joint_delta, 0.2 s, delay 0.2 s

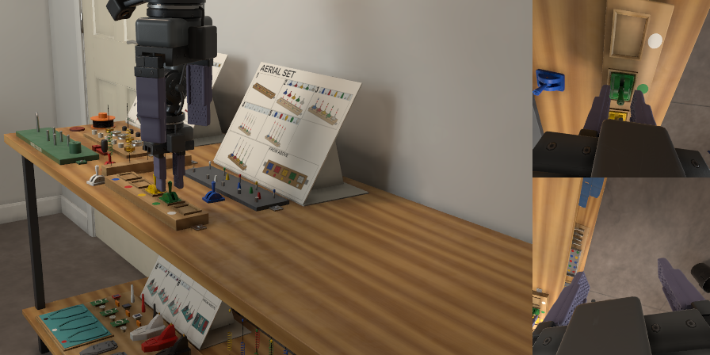R joints 16 0 -3 86 2 -101 1, 522 -226 1100, 0 0 -100, 0 -100 0, 94. L joints 30 44 -104 84 -23 -33 80, 204 270 844, 0 0 -100, -56 -83 0, 30. Torso joints 742. Base. Camera 928 -904 1268, -38 88 -29, 92 40 2

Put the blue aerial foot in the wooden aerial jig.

L495543543564458472586500 B500500500
